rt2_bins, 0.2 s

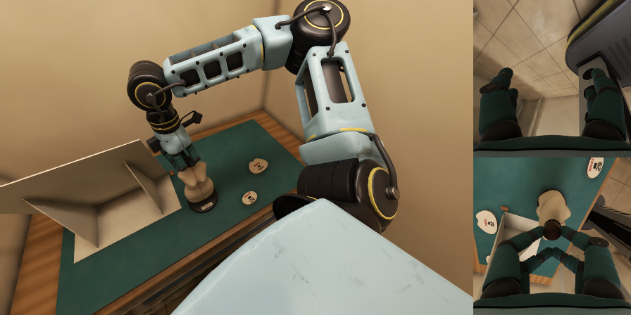R 404 -144 1123, 0 0 -100, -100 -6 0, 18, tips 18 -17 130, 19 17 130, -19 5 126, -19 -5 127. L -79 289 505, -42 -12 -90, 62 -76 -19, 112, tips 19 66 131, 19 -66 131, -19 -66 131, -19 66 131. Base. Head -46 50. Camera 106 -55 1479, 44 -46 -77, -72 -70 0

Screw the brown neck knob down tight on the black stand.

0 134 126 128 127 127 40 249 128 128 128 128 128 128 128 128 128 128 128 128 128 128 128 128 128 128 0 128 128 128 128 128 128 128 128 128 128 128 128 128 128 128 128 128
